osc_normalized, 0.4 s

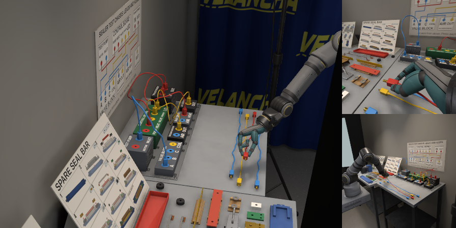R 477 135 92, 0 70 -71, 100 0 0, 3, tips 13 28 104, 13 49 105, 5 38 53. Base. Camera 480 1643 969, 15 -88 -44, -98 -19 3

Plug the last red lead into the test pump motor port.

[0.008, -0.001, -0.004, 0.000, 0.000, 0.000, 1.00, 0.000, 0.000, 0.000, 0.000, 0.000, 0.000, 0.000, 0.000, 0.000, 0.443, -0.032, 0.000]
